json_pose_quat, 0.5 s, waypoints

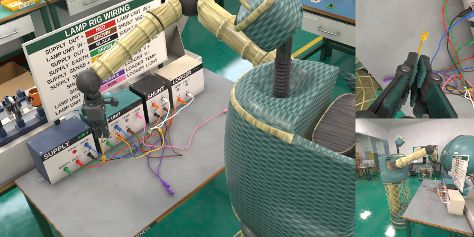R 689 129 1051, 0 -1 -100, 55 -83 0, 3. Base. Camera -321 911 2064, 50 -61 -62, -81 -58 -8
{"arm": {"position": [0.689, 0.129, 1.051], "rotation": [0.003, 0.957, 0.290, -0.003], "gripper": 0.003}, "base": [0.000, 0.000, 0.000]}

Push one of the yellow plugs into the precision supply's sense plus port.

{"arm": {"position": [0.713, 0.189, 0.977], "rotation": [0.003, 0.943, 0.334, 0.000], "gripper": 0.000}}
